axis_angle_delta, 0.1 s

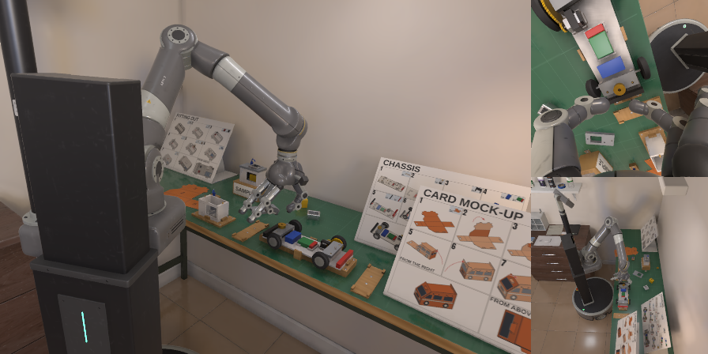R 290 -358 105, 1 -1 -100, -62 78 -1, 29, tips 0 -28 158, 30 124 157, 0 25 160, -30 124 157. Base. Camera -641 -450 539, 93 15 -33, 19 -98 7

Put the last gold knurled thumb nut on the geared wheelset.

position: 1.8 0.4 1.1; rotation: -0.19 -0.19 0.96 13.4; gripper: 3.2; thumb: 0.0 -0.2 0.0; index: 0.0 0.0 0.0; middle: 0.0 0.2 0.0; ring: 0.0 0.0 0.0
base: 0.0 0.0 0.0
